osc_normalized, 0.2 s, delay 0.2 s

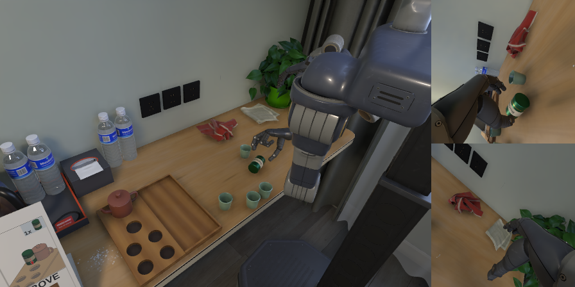R 394 -295 983, 0 0 -100, 100 0 0, 96, tips 15 -12 123, 21 106 124, 4 106 125, -13 107 122, -28 104 102. L 325 -40 820, 10 60 -79, -95 -18 -26, 60, tips 15 -9 125, 24 -84 126, 6 -84 125, -10 -40 66, -22 -39 59. Base. Camera -76 690 1472, 53 -59 -61, -72 -69 4

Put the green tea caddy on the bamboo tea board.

[0.000, 0.000, 0.000, 0.000, 0.000, 0.000, -1.00, 0.000, 0.000, 0.000, 0.000, 0.000, 0.000, 0.000, 0.000, 0.000, 0.000, 0.000, 0.000, 0.000, 0.000, 0.000, 0.008, 0.032, -0.101, 0.000, 0.000, 0.000, -0.25, 0.000, 0.000, 0.000, 0.000, 0.000, 0.000, 0.000, 0.000, 0.000, 0.000, 0.000, 0.000, 0.000, 0.000, 0.000, 0.000, 0.000, 0.000]
